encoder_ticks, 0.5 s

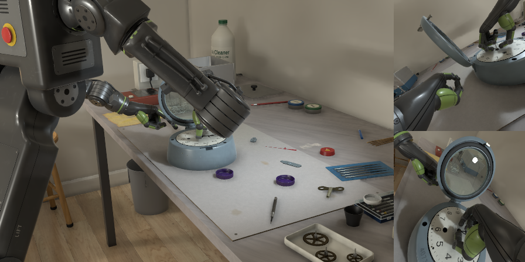R joints 21 46 -48 112 35 -51 24, 429 -150 63, 0 9 -100, 88 48 4, 5, tips 18 33 106, 19 61 108, 7 44 74, -10 40 66, -21 39 60. L joints 38 40 -80 99 2 -24 68, 449 43 26, 15 -34 -93, -83 47 -31, 0, tips 33 -78 94, 29 -110 122, 5 -40 64, -10 -38 59, -22 -37 54. Torso joints 470. Base. Camera -638 -989 554, 74 59 -33, 61 -79 -4
2288,2575,1507,3318,2449,1463,2326,5,18,33,106,19,61,108,7,44,74,-10,40,66,-21,39,60,2476,2502,1134,3170,2066,1772,2823,0,33,-78,94,29,-110,122,5,-40,64,-10,-38,59,-22,-37,54,470,0,0,2048

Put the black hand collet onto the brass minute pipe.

2289,2577,1507,3318,2453,1463,2325,0,18,38,106,19,55,108,7,44,74,-10,40,65,-21,39,60,2476,2502,1134,3170,2066,1771,2823,0,33,-78,94,29,-110,122,5,-39,65,-10,-38,59,-22,-37,55,470,0,0,2048
